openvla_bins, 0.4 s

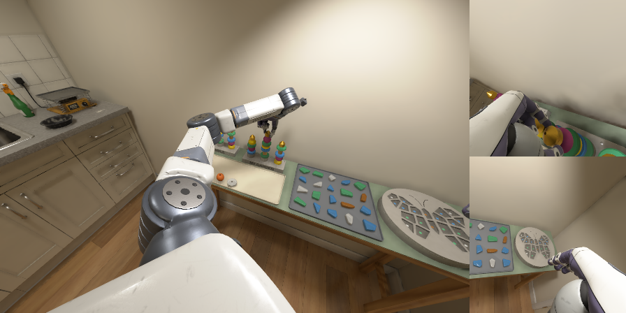R 365 53 224, 0 77 64, 89 -29 35, 96, tips 15 -12 123, 21 106 124, 4 106 125, -13 107 122, -28 104 102. L 163 -117 774, 0 77 64, 44 57 -69, 17, tips 17 -24 124, 15 -67 126, 7 -45 69, -10 -42 62, -22 -40 56. Base. Head 63 40. Camera 608, 0 -77 -64

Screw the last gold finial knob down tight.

128 128 128 128 128 128 255 128 128 128 128 128 128 128 128 128 128 128 128 128 128 128 128 128 128 128 128 128 0 125 118 126 130 139 125 128 128 128 128 128 128 128 128 128 128 128 128 128 128
